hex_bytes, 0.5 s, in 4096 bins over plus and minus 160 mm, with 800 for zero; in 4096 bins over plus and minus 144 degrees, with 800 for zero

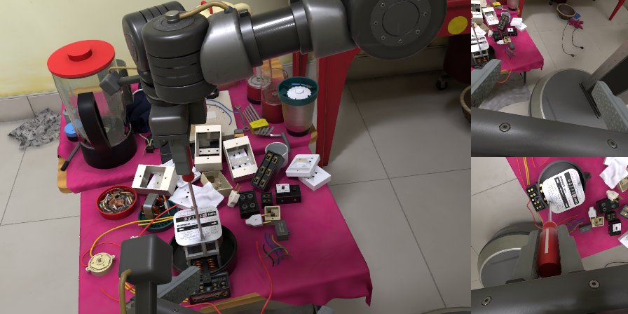R -123 522 594, 0 100 0, 1 0 100, 20. L -19 380 250, 39 49 78, 91 -5 -42, 110. Camera 808, -6 66 75, 100 9 0

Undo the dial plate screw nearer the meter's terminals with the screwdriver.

7FF7FD82D800800800FFF800800800800800800000
